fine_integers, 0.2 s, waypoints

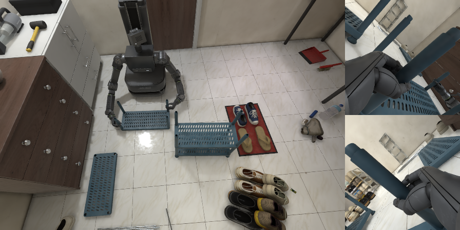R 616 -231 135, 30 95 -1, 95 -30 1, 7, tips 14 28 103, 20 50 104, 5 45 105, -8 37 47, -18 35 42. L 420 233 133, 9 -100 0, -100 -9 0, 3, tips 14 -30 103, 20 -48 104, 5 -44 104, -9 -37 47, -18 -35 42. Base. Camera 1323 325 1559, -49 -2 -87, 2 100 -3
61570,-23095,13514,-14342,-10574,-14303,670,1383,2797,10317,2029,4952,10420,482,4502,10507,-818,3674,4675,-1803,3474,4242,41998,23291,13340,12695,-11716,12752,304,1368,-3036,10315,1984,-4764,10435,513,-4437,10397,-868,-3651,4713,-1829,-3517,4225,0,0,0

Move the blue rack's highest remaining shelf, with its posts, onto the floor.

61542,-23257,13318,-14336,-10523,-14305,797,1331,2709,10264,2025,5095,10369,477,4699,10454,-822,3666,4650,-1773,3478,4254,42051,23470,13277,12692,-11715,12700,0,1830,-6129,8623,1582,-2797,9469,345,-3026,9470,-873,-3645,4711,-1797,-3521,4222,3,-5,-1
